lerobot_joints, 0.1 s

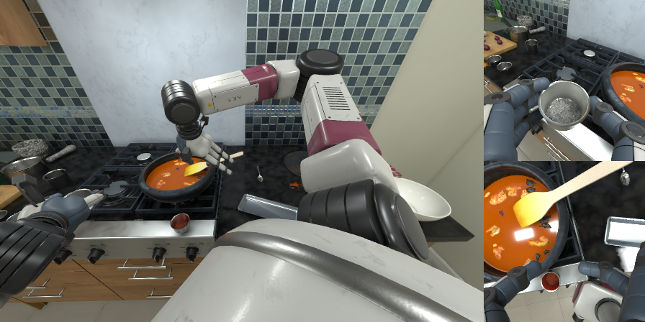R joints 134 60 53 124 89 88 32, 453 -347 1146, 21 -28 -94, -89 -45 -7, 44, tips 0 -38 136, 23 98 133, 0 24 131, -23 101 131. L joints 56 15 118 114 7 81 -35, 594 -53 1145, 86 -31 -40, -34 -94 1, 57, tips 0 38 145, 23 -28 146, 0 -37 147, -23 -32 147. Torso joints 297. Camera 93 -72 1459, 48 -67 -57, -81 -58 0
{"right_j1.pos": 134.2, "right_j2.pos": 60.0, "right_j3.pos": 53.4, "right_j4.pos": 124.1, "right_j5.pos": 89.2, "right_j6.pos": 88.2, "right_j7.pos": 31.6, "right_grip.pos": 35, "right_thumb_x.pos": 0.0, "right_thumb_y.pos": -37.7, "right_thumb_z.pos": 136.5, "right_index_x.pos": 23.0, "right_index_y.pos": 98.1, "right_index_z.pos": 133.1, "right_middle_x.pos": 0.0, "right_middle_y.pos": 24.0, "right_middle_z.pos": 131.0, "right_ring_x.pos": -23.0, "right_ring_y.pos": 101.1, "right_ring_z.pos": 130.6, "left_j1.pos": 56.3, "left_j2.pos": 14.9, "left_j3.pos": 118.0, "left_j4.pos": 114.3, "left_j5.pos": 7.1, "left_j6.pos": 80.6, "left_j7.pos": -35.3, "left_grip.pos": 45, "left_thumb_x.pos": 0.0, "left_thumb_y.pos": 38.3, "left_thumb_z.pos": 145.2, "left_index_x.pos": 23.0, "left_index_y.pos": -27.7, "left_index_z.pos": 146.2, "left_middle_x.pos": 0.0, "left_middle_y.pos": -36.7, "left_middle_z.pos": 147.1, "left_ring_x.pos": -23.0, "left_ring_y.pos": -32.4, "left_ring_z.pos": 146.6, "t1.pos": 297.2}

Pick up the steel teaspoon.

{"right_j1.pos": 136.2, "right_j2.pos": 63.4, "right_j3.pos": 53.3, "right_j4.pos": 119.3, "right_j5.pos": 92.6, "right_j6.pos": 90.3, "right_j7.pos": 26.9, "right_grip.pos": 25, "right_thumb_x.pos": 0.0, "right_thumb_y.pos": -28.7, "right_thumb_z.pos": 129.5, "right_index_x.pos": 23.0, "right_index_y.pos": 102.2, "right_index_z.pos": 128.6, "right_middle_x.pos": 0.0, "right_middle_y.pos": 19.0, "right_middle_z.pos": 131.0, "right_ring_x.pos": -23.0, "right_ring_y.pos": 103.0, "right_ring_z.pos": 129.5, "left_j1.pos": 56.3, "left_j2.pos": 14.9, "left_j3.pos": 118.0, "left_j4.pos": 114.3, "left_j5.pos": 7.1, "left_j6.pos": 80.6, "left_j7.pos": -35.2, "left_grip.pos": 34, "left_thumb_x.pos": 0.0, "left_thumb_y.pos": 28.3, "left_thumb_z.pos": 144.2, "left_index_x.pos": 23.0, "left_index_y.pos": -28.0, "left_index_z.pos": 146.2, "left_middle_x.pos": 0.0, "left_middle_y.pos": -25.9, "left_middle_z.pos": 145.9, "left_ring_x.pos": -23.0, "left_ring_y.pos": -27.4, "left_ring_z.pos": 146.3, "t1.pos": 297.2}
